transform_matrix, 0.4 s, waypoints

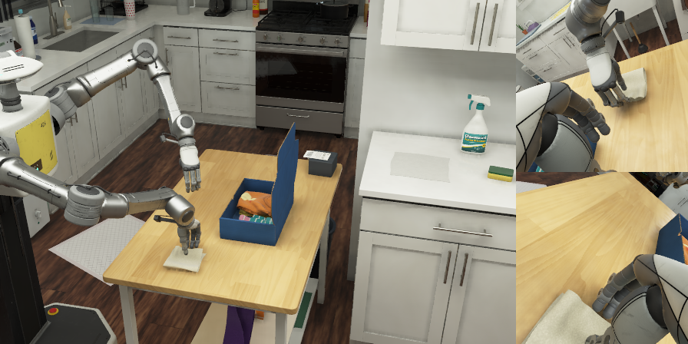R 652 9 30, 0 -8 -100, -2 100 -8, 29, tips 15 28 135, 25 73 136, 7 73 135, -11 74 131. L 596 217 172, 0 -1 -100, -50 87 -1, 43, tips 14 -21 134, 25 -80 135, 6 -80 135, -11 -81 131. Base. Camera 1273 -1701 1245, -18 87 -45, 98 21 0
right matrix: -1.000 -0.021 0.000 0.652 -0.021 0.997 -0.080 0.009 0.002 -0.080 -0.997 0.030; gripper: 0.029; thumb: 0.015 0.028 0.135; index: 0.025 0.073 0.136; middle: 0.007 0.073 0.135; ring: -0.011 0.074 0.131
left matrix: -0.866 -0.500 0.001 0.596 -0.500 0.866 -0.006 0.217 0.003 -0.006 -1.000 0.172; gripper: 0.043; thumb: 0.014 -0.021 0.134; index: 0.025 -0.080 0.135; middle: 0.006 -0.080 0.135; ring: -0.011 -0.081 0.131
base: 0.000 0.000 0.000

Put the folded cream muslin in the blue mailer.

right matrix: -1.000 -0.022 -0.005 0.651 -0.022 1.000 -0.001 0.014 0.005 -0.001 -1.000 0.030; thumb: 0.015 0.028 0.134; index: 0.025 0.073 0.135
left matrix: -0.866 -0.500 0.001 0.596 -0.500 0.866 -0.006 0.217 0.002 -0.005 -1.000 0.172; thumb: 0.013 -0.020 0.134
